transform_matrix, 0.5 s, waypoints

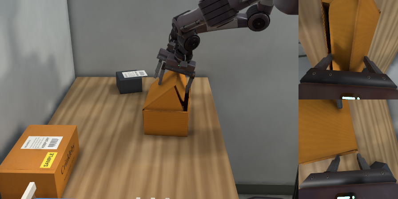R 535 -206 905, 34 32 -88, 94 -14 32, 54. L 479 -66 931, 26 -14 -95, 96 -2 27, 101. Base. Camera 411 1288 1501, 11 -90 -42, -99 -12 -2
right matrix: 0.020 0.939 0.344 0.535 0.937 -0.138 0.322 -0.206 0.350 0.316 -0.882 0.905; gripper: 0.054
left matrix: 0.060 0.963 0.263 0.479 0.990 -0.023 -0.143 -0.066 -0.131 0.269 -0.954 0.931; gripper: 0.101
base: 0.000 0.000 0.000

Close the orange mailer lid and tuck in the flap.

right matrix: 0.020 0.937 0.348 0.534 0.940 -0.137 0.312 -0.206 0.340 0.321 -0.884 0.900
left matrix: 0.049 0.980 0.194 0.477 0.990 -0.021 -0.141 -0.073 -0.134 0.199 -0.971 0.931; gripper: 0.091
